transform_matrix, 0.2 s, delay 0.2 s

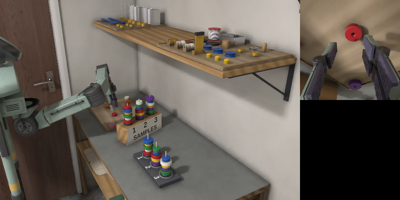R 735 178 78, 16 -14 -98, 62 79 -1, 45. Base. Camera 206 -1404 822, 41 82 -39, 89 -45 -2
matrix: -0.771 0.617 0.157 0.735 0.601 0.787 -0.140 0.178 -0.209 -0.013 -0.978 0.078; gripper: 0.045
base: 0.000 0.000 0.000

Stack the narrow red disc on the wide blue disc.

matrix: -0.773 0.611 0.167 0.740 0.598 0.791 -0.125 0.185 -0.209 0.003 -0.978 0.076
